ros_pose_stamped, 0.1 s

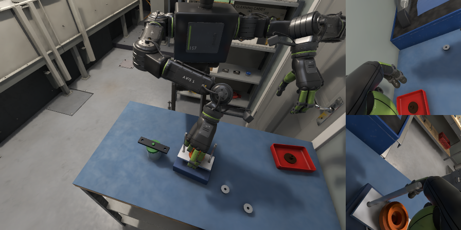R 608 -55 117, -8 -15 -99, 92 -40 -1, 95, tips 15 -8 124, 24 102 125, 6 101 125, -10 40 65, -21 39 59. L 501 236 272, 0 1 -100, -99 -16 0, 70, tips 15 -5 125, 24 -89 125, 6 -89 125, -10 -40 66, -21 -39 60. Base. Camera 908 -154 639, -67 2 -74, 0 100 2
right_pose: {position: {x: 0.6080, y: -0.0553, z: 0.1167}, orientation: {x: 0.833, y: 0.546, z: -0.072, w: 0.040}}
right_gripper: {position: 0.0950}
right_thumb: {thumb_x: 0.0146, thumb_y: -0.0084, thumb_z: 0.1241}
right_index: {index_x: 0.0237, index_y: 0.1016, index_z: 0.1253}
right_middle: {middle_x: 0.0062, middle_y: 0.1015, middle_z: 0.1252}
right_ring: {ring_x: -0.0098, ring_y: 0.0400, ring_z: 0.0647}
right_little: {little_x: -0.0211, little_y: 0.0389, little_z: 0.0593}
left_pose: {position: {x: 0.5005, y: 0.2363, z: 0.2716}, orientation: {x: -0.763, y: 0.646, z: 0.003, w: 0.003}}
left_gripper: {position: 0.0698}
left_thumb: {thumb_x: 0.0153, thumb_y: -0.0046, thumb_z: 0.1246}
left_index: {index_x: 0.0237, index_y: -0.0895, index_z: 0.1252}
left_middle: {middle_x: 0.0063, middle_y: -0.0893, middle_z: 0.1250}
left_ring: {ring_x: -0.0103, ring_y: -0.0400, ring_z: 0.0656}
left_little: {little_x: -0.0211, little_y: -0.0390, little_z: 0.0599}
base: {forward: 0.0000, left: 0.0000, turn_left: 0.000}

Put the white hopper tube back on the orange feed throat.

right_pose: {position: {x: 0.6061, y: -0.0604, z: 0.1516}, orientation: {x: 0.834, y: 0.546, z: -0.072, w: 0.040}}
right_thumb: {thumb_x: 0.0148, thumb_y: -0.0088, thumb_z: 0.1238}
right_index: {index_x: 0.0236, index_y: 0.1016, index_z: 0.1253}
right_middle: {middle_x: 0.0062, middle_y: 0.1017, middle_z: 0.1252}
right_ring: {ring_x: -0.0098, ring_y: 0.0400, ring_z: 0.0662}
right_little: {little_x: -0.0206, little_y: 0.0390, little_z: 0.0597}
left_pose: {position: {x: 0.5002, y: 0.2363, z: 0.2718}, orientation: {x: -0.763, y: 0.646, z: 0.002, w: 0.003}}
left_gripper: {position: 0.0697}
left_thumb: {thumb_x: 0.0150, thumb_y: -0.0049, thumb_z: 0.1245}
left_index: {index_x: 0.0237, index_y: -0.0896, index_z: 0.1252}
left_middle: {middle_x: 0.0063, middle_y: -0.0889, middle_z: 0.1251}
left_ring: {ring_x: -0.0099, ring_y: -0.0403, ring_z: 0.0660}
left_little: {little_x: -0.0207, little_y: -0.0390, little_z: 0.0600}
base: {forward: 0.0001, left: 0.0000, turn_left: 0.000}
